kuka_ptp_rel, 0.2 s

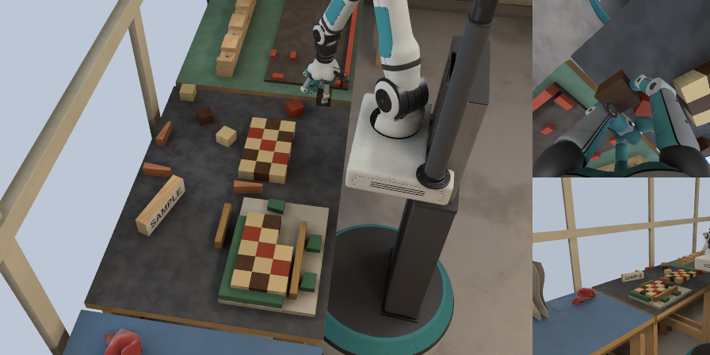R joints 46 20 134 0 26 -52, 315 -266 92, 0 0 -100, 99 10 0, 39, tips 0 28 100, 31 -9 150, 16 22 109, -16 22 109, -31 -9 150. Torso joints 724. Base. Camera 96 1303 1467, 17 -63 -76, -97 -25 -1

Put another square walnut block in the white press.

PTP_REL {A1 -7.75, A2 -3.01, A3 3.53, A4 0.05, A5 -0.54, A6 7.70}
GRIP(38.6)
